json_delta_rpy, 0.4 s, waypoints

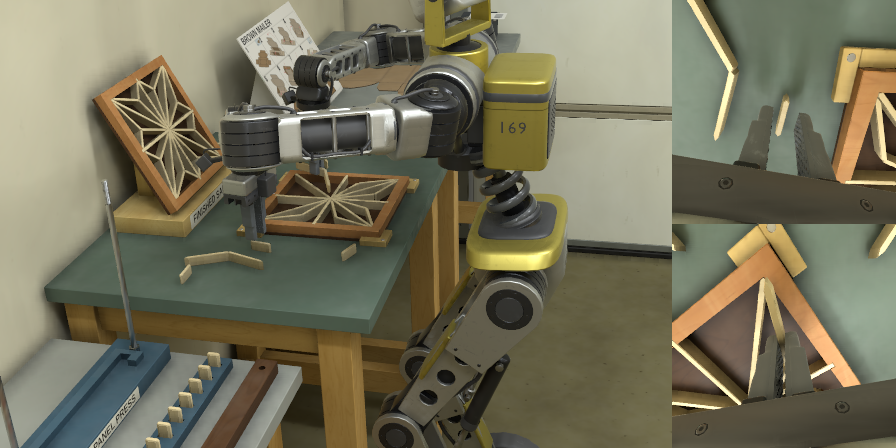R 362 -126 49, 3 -3 -100, -38 -92 2, 5. L 391 163 42, 0 0 -100, -18 -98 0, 22. Base. Camera -248 1648 815, 28 -86 -43, -96 -28 -6

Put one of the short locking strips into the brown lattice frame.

{"right": {"position": {"x": -1.3, "y": 0.3, "z": -5.0}, "rotation": {"roll": -0.1, "pitch": 0.1, "yaw": 0.8}, "grip": 0.00}, "left": {"position": {"x": -1.0, "y": 0.1, "z": -10.7}, "rotation": {"roll": 0.0, "pitch": -0.1, "yaw": 0.0}}}
